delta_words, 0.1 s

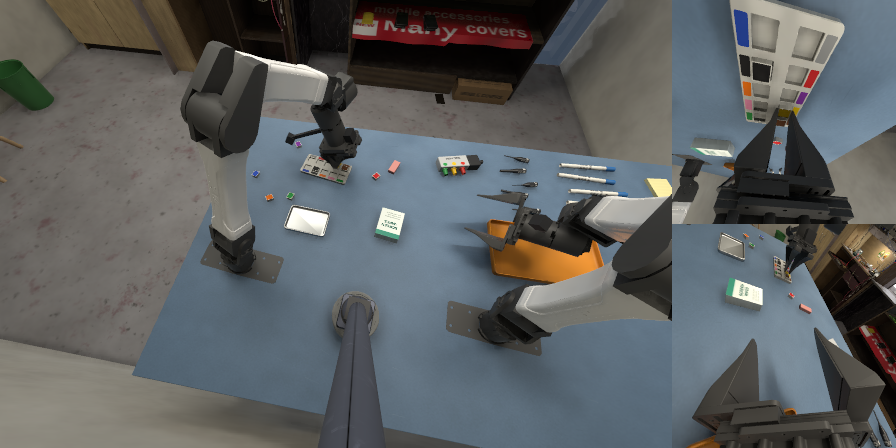R 315 516 299, -76 35 56, 26 -62 74, 75. L -3 602 517, 35 93 -9, 33 -4 94, 16. Camera 1426, 0 88 47, 100 0 0

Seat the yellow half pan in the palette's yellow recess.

R right 0 L right 0 tipaway 0 open 7
